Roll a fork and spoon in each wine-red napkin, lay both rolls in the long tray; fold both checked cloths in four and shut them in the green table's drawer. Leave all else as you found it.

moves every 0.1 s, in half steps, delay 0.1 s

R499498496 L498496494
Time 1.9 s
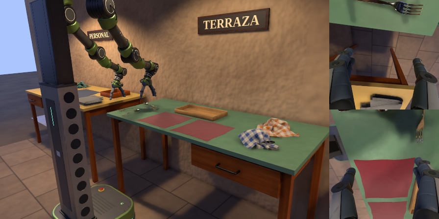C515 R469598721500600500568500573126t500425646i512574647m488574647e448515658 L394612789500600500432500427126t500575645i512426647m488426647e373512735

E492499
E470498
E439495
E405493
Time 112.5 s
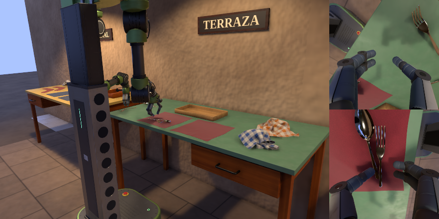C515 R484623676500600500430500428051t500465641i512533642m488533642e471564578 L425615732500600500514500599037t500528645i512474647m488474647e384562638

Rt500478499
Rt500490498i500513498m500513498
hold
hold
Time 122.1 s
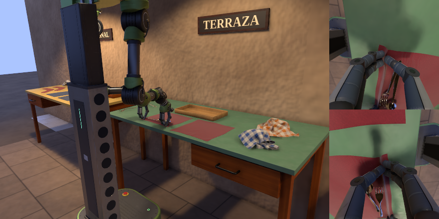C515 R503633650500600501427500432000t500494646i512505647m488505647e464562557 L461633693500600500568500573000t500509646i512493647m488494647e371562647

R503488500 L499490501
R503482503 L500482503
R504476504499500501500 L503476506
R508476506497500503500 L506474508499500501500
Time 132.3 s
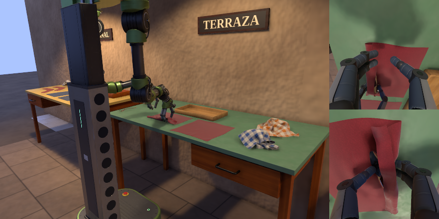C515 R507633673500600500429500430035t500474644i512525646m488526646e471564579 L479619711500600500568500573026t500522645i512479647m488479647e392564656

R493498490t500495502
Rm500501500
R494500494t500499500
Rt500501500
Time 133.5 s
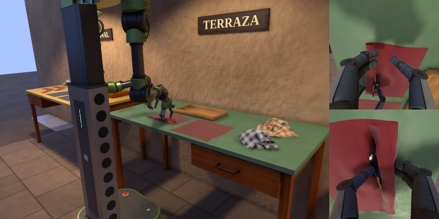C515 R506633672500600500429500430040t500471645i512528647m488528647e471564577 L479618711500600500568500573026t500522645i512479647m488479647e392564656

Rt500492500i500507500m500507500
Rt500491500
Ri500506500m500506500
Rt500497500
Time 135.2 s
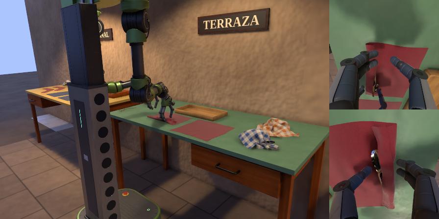C515 R506628672500600500429500430054t500464645i512535647m488535647e470564577 L479619711500600500568500573026t500522645i512479647m488479647e392564656

R500470500
R499482499
hold
R499496499
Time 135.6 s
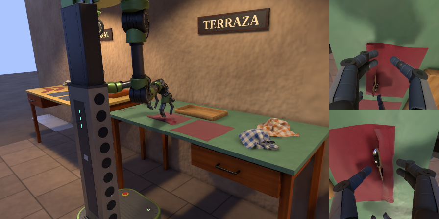C515 R506622672500600500429500430054t500464645i512535647m488535647e470564577 L479618711500600500568500573026t500522645i512479647m488479647e392564656

hold
hold
R504498501t500508500i500491500m500491500 L501500501t500499500i500501500m500501500
R511498503t500512500i500488500m500488500 L504500504
R523496508t500512500i500488500m500488500 L511500511
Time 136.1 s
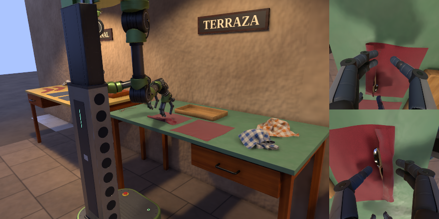C515 R506622672500600500429500430047t500467645i512531647m488531647e471564577 L479619711500600500568500573026t500522645i512479647m488479647e392564656

R533496513t500502499i500498499m500498499 L517502517
R544494518t500505499i500495499m500495499 L525502523
R552492521t500501500i500499500m500499500 L528504525
R558490524501502499500t500505499i500495499m500496499 L531504528
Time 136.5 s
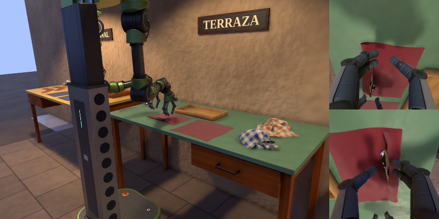C515 R512621675500600500429500430030t500476645i512523646m488523646e471564580 L482619714500600500568500573025t500521645i512480647m488480647e395564657

R561490524t500508498i500494499m500494499 L533504530
R561492524t500500501i500499500m500499500 L534502531
R561496524500502500500t500502500i500498500m500498500 L534504531
R561498524t500498501i500501501m500501501 L535506532
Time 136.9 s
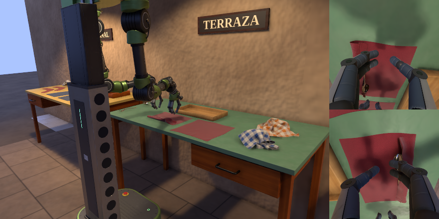C515 R522620679500600500428500430022t500480644i512519646m488520646e474564586 L488620719500600500568500573025t500521645i512480647m488480647e401564661

R561504524500502500500t500499501i500501501 L535508532
R559508523 L534510531
R559512523 L534512531
R558516524501502499500 L534514531
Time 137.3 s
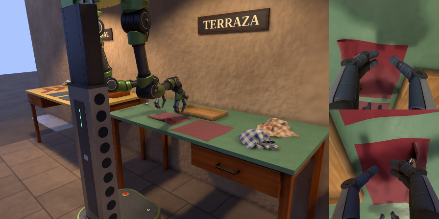C515 R532621683500600500428500431024t500479646i512520647m488520646e479563593 L494622725500600500568500573025t500521645i512480647m488480647e407563665

R557518523 L534514531
R552516521 L531512528
R544514518500502500500 L527510524
R533510513 L520508517
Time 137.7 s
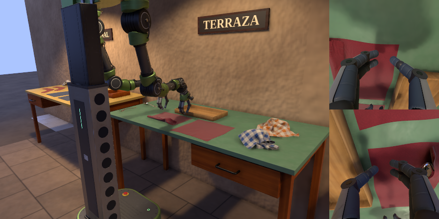C515 R541624687500600500427500431025t500478646i512520647m488520646e484561600 L499624730500600500568500573025t500521645i512480647m488480647e414561670

R523506508 L514504511
L506502506
L503500503
hold
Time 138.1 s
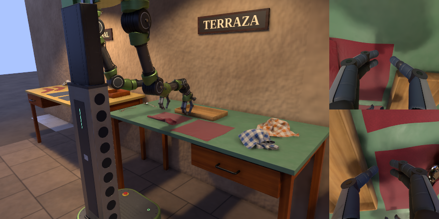C515 R545625688500600500427500432025t500478646i512520647m488520646e486560603 L501625732500600500568500573025t500521645i512480647m488480647e417560672

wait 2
R500504497 L499504499
R499512496 L500512497
R499522493 L501522496
R499528490 L501528496
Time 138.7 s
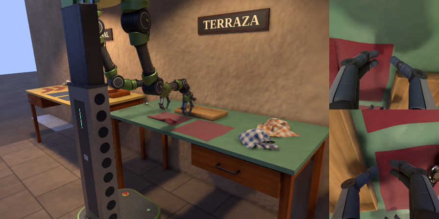C515 R545626688500600500427500432025t500478646i512520647m488520646e487560603 L502626732500600500568500573025t500521645i512480647m488480647e417560672

R499530490 L501530496
R499526493 L500526497
R499524496 L500522497
R499518499 L500518497
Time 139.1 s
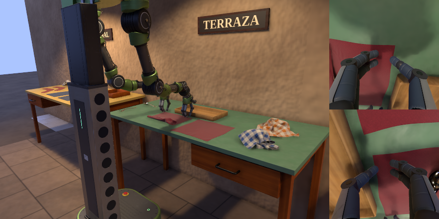C515 R545631687500600500427500432025t500478646i512520647m488520646e487560603 L502631732500600500568500573025t500521645i512480647m488480647e418560673

R499514499 L499514499
R499510499 L499510499
L499506499
hold
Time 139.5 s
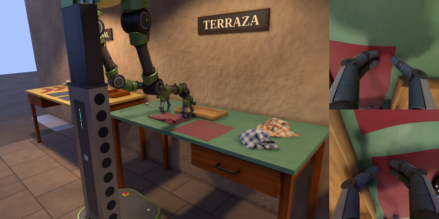C515 R545633687500600500427500432025t500478646i512520647m488520646e487560603 L502634732500600500568500573025t500521645i512480647m488480647e419559673

hold
hold
R497502497t500505500i500495500m500495500 L497502497t500495500i500505500m500505500
R494502494 L494502494
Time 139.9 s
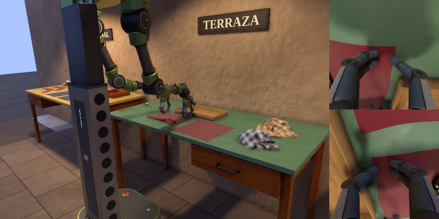C515 R545634687500600500427500432024t500479646i512520646m488520646e487559604 L502634732500600500568500573024t500521645i512480647m488480647e419559673

R493502493t500505500m500495500 L493502493t500495500i500505500m500505500
R492502492t500505500i500495500m500495500 L492502492t500495500i500505500m500505500
R492502492t500505500i500496500m500495500 L492502492t500495500i500505500m500505500
R492502492t500506500i500496500m500495500 L492502492t500495500i500505500m500505500
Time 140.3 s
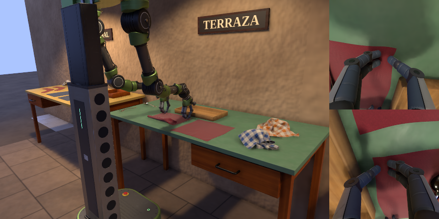C515 R544634686500600500427500432012t500484646i512514646m488514647e486560603 L502634731501600500568500573012t500515645i512486647m488486647e418560672

R492502492t500506500i500496500m500495500 L492502492t500495500i500505500m500505500
R492504492t500506500i500496500m500495500 L492502492t500495500i500505500m500505500
R492504492t500506499i500495500m500495500 L492502492t500495500i500505500m500506500
R492504492t500506499i500495500m500495500 L492502494t500495500i500505500m500506500
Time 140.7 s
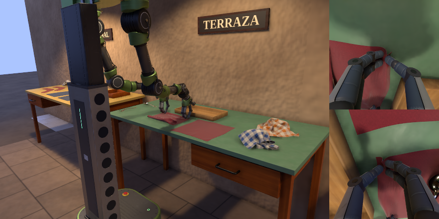C515 R543633686500600500427500432002t500490646i512510647m488508647e486560602 L501634730501600500568500573001t500509645i512491647m488492647e417560672

Rt500506500i500495500m500495500 L493502496t500495500i500505500m500506500
Rt500506500i500495500m500494500 Lt500495500i500505500m500506500
R497504494t500501499i500495500m500494499 Lt500494500i500506500
Ri500494500 Lt500494498i500506498m500505498
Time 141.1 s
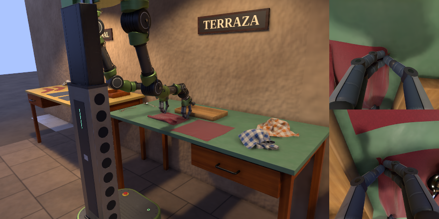C515 R543633685500600501427500432000t500493647i512506647m488506648e485561601 L500633729501600500568500573000t500506647i512494648m488497648e416560671

Rt500509496i500495498m500494497 Lt500486493i500512494m500512494
Rt500517493i500491495m500489495 Lt500479488i500518491m500517491
Rt500524489i500487493m500485492 Lt500479488m500517491
Rt500523488i500485492m500484491
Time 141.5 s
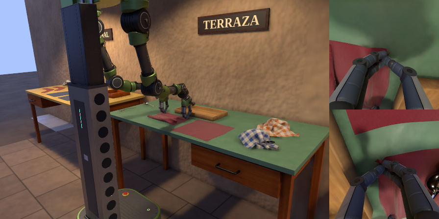C515 R543633685500600500427500432000t500493646i512505647m488503647e485561601 L500634729501600500568500573000t500503645i512498646m488499647e416560671

hold
hold
R499500496m500487493 L496498499
R499496496 L497494497
R499488496 L496486496
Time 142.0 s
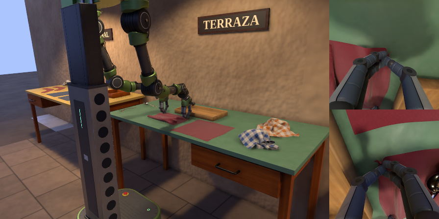C515 R543633685500600500427500432000t500496646i512505647m488501646e485561601 L500634729500600500568500573000t500502645i512498646m488499647e416560671

R496480496 L497478497
R496474496 L496474496
R494472497 L496474496
R496476499 L496476496
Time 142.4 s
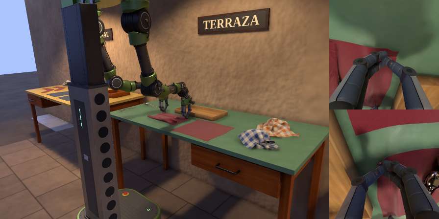C515 R542631684500600500427500432000t500497645i512505647m488501646e484561600 L500631729500600500568500573000t500502645i512498646m488499647e415561670

R497482500 L497482497t500503501i500498500m500497500
R499490499 L499488499
hold
hold
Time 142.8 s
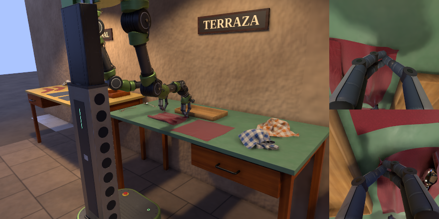C515 R542628684500600500427500432000t500497645i512505647m488501646e484561599 L499628728500600500568500573000t500505646i512496647m488496647e414561670

hold
R499498499
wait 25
L500500500t500506500i500494500m500494500
L503502500t500515500i500485500m500485500
L504502501t500517500i500482500m500482500
L506504500t500515500i500484500m500484500
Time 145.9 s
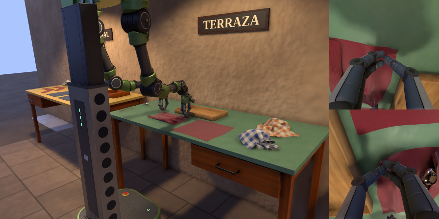C515 R542628684500600500427500432000t500497645i512505647m488501646e484561599 L500628729500600500568500573003t500511646i512491647m488491647e415561670

L506504500
L504502501t500505500
L503502500
hold
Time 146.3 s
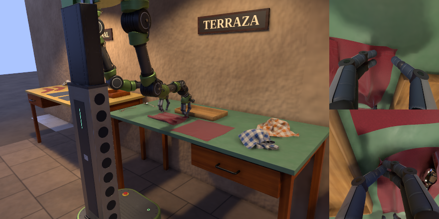C515 R542628684500600500427500432000t500497645i512505647m488501646e484561599 L501629729500600500568500573032t500525646i512476647m488476647e416560671

hold
hold
hold
L499502499
L499508499
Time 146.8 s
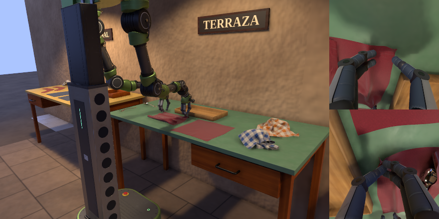C515 R542628684500600500427500432000t500497645i512505647m488501646e484561599 L501629729500600500568500573034t500526646i512475647m488475647e416560671

L499514499
L499518499
L500518500
L500516500
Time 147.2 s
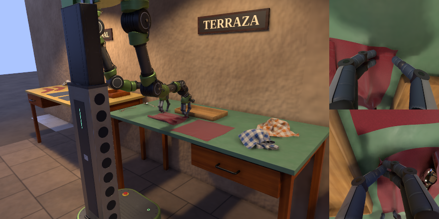C515 R542628684500600500427500432000t500497645i512505647m488501646e484561599 L501632729500600500568500573034t500526646i512475647m488475647e416560671

L500514500
L499510499
hold
hold
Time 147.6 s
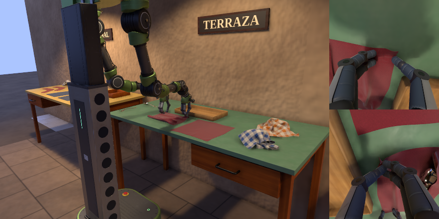C515 R542628684500600500427500432000t500497645i512505647m488501646e484561599 L501634729500600500568500573034t500526646i512475647m488475647e417560671

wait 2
L497502497t500496500i500504500m500504500
L494502494t500495500m500505500
L493502493t500495500i500504500
L490502493t500495500i500504500m500505500
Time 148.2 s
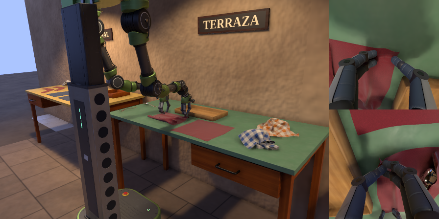C515 R542628684500600500427500432000t500497645i512505647m488501646e484561599 L501634729500600500568500573029t500523646i512478646m488478646e417560671

L490502493t500495500i500504500m500505500
L490502490t500495500i500504500m500505500
L490502490t500494500i500504500m500505500
L490502490t500494500i500504500m500505500
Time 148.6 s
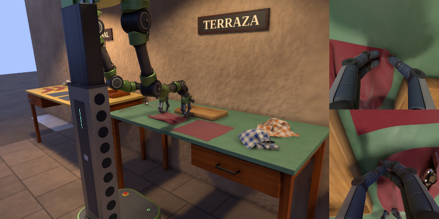C515 R542628684500600500427500432000t500497645i512505647m488501646e484561599 L500634728500600500568500573018t500518646i512482646m488483646e416561670

L490502490t500494500i500504500m500505500
L492504492t500494500i500504501m500505500
L492504492t500494500i500504501m500505500
L492504492t500494500i500504500m500505500
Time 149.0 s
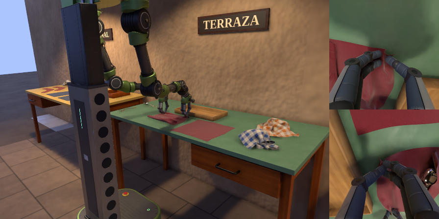C515 R542628684500600500427500432000t500497645i512505647m488501646e484561599 L499634727501600500568500573007t500512646i512487646m488489647e414561670

L492504492t500494500i500505500m500505500
Lt500494500i500505500m500505500
Lt500493499i500505500m500506500
Lt500497498i500507499m500507499
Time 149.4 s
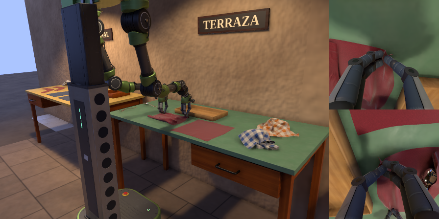C515 R542628684500600500427500432000t500497645i512505647m488501646e484561599 L499633727501600500568499573000t500508647i512490647m488492648e414561669

Lt500497498i500508499m500505499
Lt500495498i500503499m500504498
Lt500487495i500507496m500508496
Lt500480490i500512493m500514493
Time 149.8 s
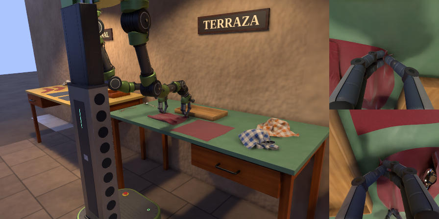C515 R542628684500600500427500432000t500497645i512505647m488501646e484561599 L498633726501600500568499573000t500510647i512493648m488494648e414561669

Lt500475487i500517492m500518491
Li500517492
L494504494
R499496499 L493502496
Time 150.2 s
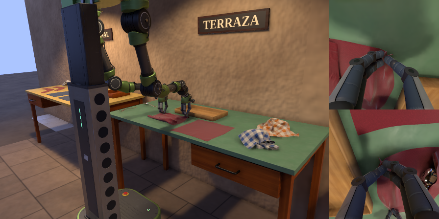C515 R542628684500600500427500432000t500497645i512505647m488501646e484561599 L499633726501600500568499573000t500508647i512492647m488494648e414561669

R499496499 L493494496t500479488
R497494497 L492484494
R494492494 L490474493501500499500
R492486492 L486464492
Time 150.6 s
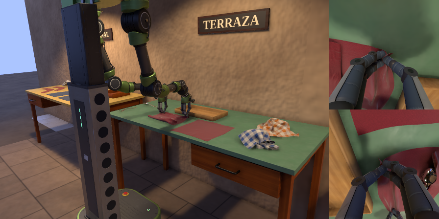C515 R542627684500600500427500432000t500497645i512505647m488501646e484561599 L498633726500600500568500573000t500506646i512494646m488495647e413562668

R489480489 L483458489
R486474486501500499500 L480456486
R483470483 L480456486501500499500
R480466480503500497500 L477458483
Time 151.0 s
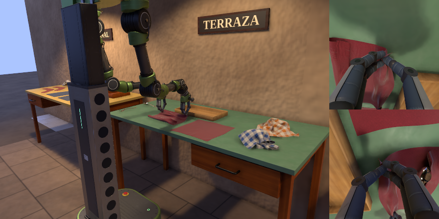C515 R541625683500600500427500432000t500497645i512505647m488501646e483562597 L495627724501600501568499573000t500506646i512494646m488495647e409563666

R477462480 L476460482
R475462477 L473462479501500499500
R472464475501500499500 L472464477
R470468470 L470468476
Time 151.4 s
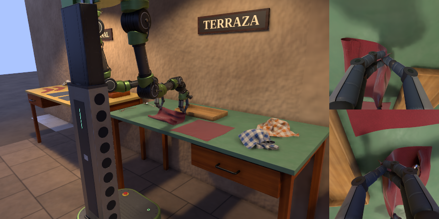C515 R537619680501600502427502432000t500497645i512505647m488501646e480563593 L492620722502600501568498573000t500506646i512494646m488495647e405563663

R470470468500500497500 L469470472501500499500
R469474466 L467474470
R469476466501500499500 L466478469
R466480466501500499500 L463480469
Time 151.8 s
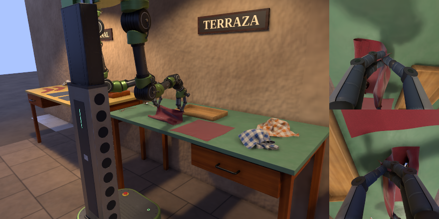C515 R533614675502600502427503432000t500497645i512505647m488501646e476564587 L487615718503600502568497573000t500506646i512494646m488495647e399564660

R465484465 L463484469503500500500
R463488463501500499500 L462488468
R463492463 L462492468
R465496462 L462496465501500499500
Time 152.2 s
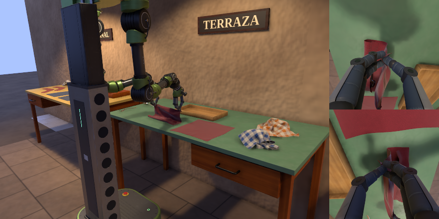C515 R527611670503600503427504432000t500497645i512505647m488501646e472564581 L481613713503600503568496573000t500506646i512494646m488495647e393564656

R463498463501500499500 L462498465
R463502463 L463502466
R463506463 L462506468
R466510463 L462510468501500499500
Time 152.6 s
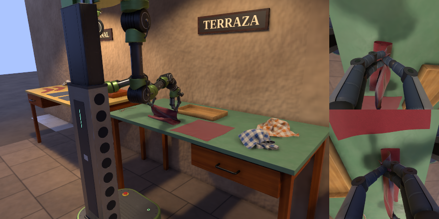C515 R522611664504600504427505432000t500497645i512505647m488501646e468564573 L475612707504600504568495573000t500506646i512494646m488495647e385564652

R466512463501500499500 L462512468
R466518463 L465516468
R467520465 L466520469
R467524468501500499500 L467524470501500499500
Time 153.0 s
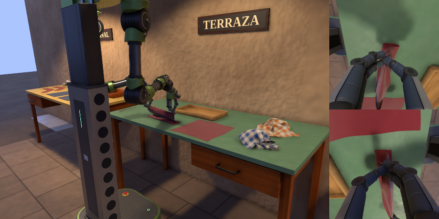C515 R516613658504600504427506432000t500497645i512505647m488501646e465563566 L470614702504600504568494573000t500506646i512494646m488495647e378563649

R469528469 L470528470
R470532470501500499500 L470530470
R473534473501500499500 L473532473501500499500
R475536475 L475536475
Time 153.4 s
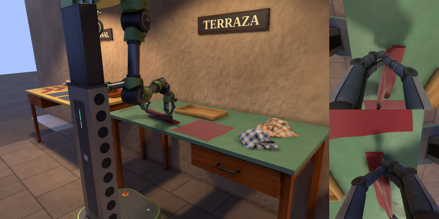C515 R511617653505600505427507432000t500497645i512505647m488501646e463562559 L465619698505600505568493573000t500506646i512494646m488495647e371561647

R477538477501500499500 L477538477501500499500
R482536479 L482536482
R483534483501500499500 L484532484501500499500
R489526489 L489526489
